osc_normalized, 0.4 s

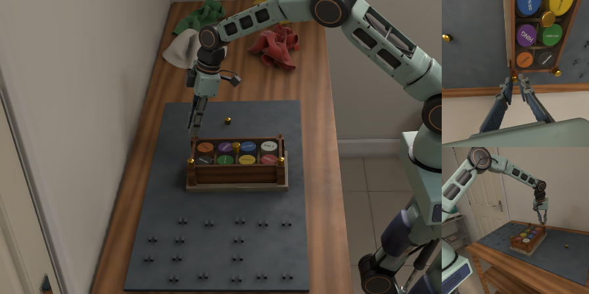R 639 -259 140, 29 4 -96, -16 99 -1, 17. Base. Camera 548 1333 1261, 1 -80 -60, -100 4 -7

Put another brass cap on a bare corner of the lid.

[0.009, -0.010, -0.086, 0.000, 0.000, 0.000, 0.87, 0.000, 0.000, 0.000]
